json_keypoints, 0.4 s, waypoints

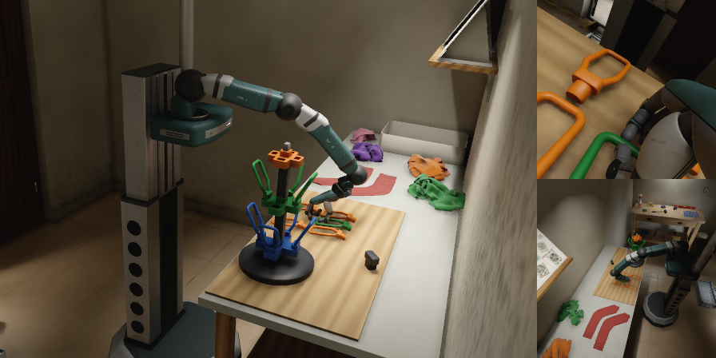R 519 135 855, 0 -27 -96, -100 -1 0, 0, tips 18 34 106, 19 53 107, 6 43 70. Base. Camera 906 -1514 1727, -31 87 -39, 93 36 7
{"arm": {"points": [519.5, 167.1, 970.8, 529.2, 135.4, 855.1, 509.2, 135.2, 855.2], "thumb": [17.9, 33.5, 105.8], "index": [19.3, 53.5, 107.4], "middle": [6.1, 43.4, 70.4]}, "base": [0.0, 0.0, 0.000]}

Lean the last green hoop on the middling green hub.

{"arm": {"points": [511.0, 163.8, 982.6, 530.8, 136.3, 867.0, 510.8, 136.0, 865.4], "thumb": [17.8, 35.6, 104.9], "index": [19.5, 50.0, 106.2], "middle": [6.1, 43.4, 65.4]}, "base": [-0.1, 0.0, -0.001]}
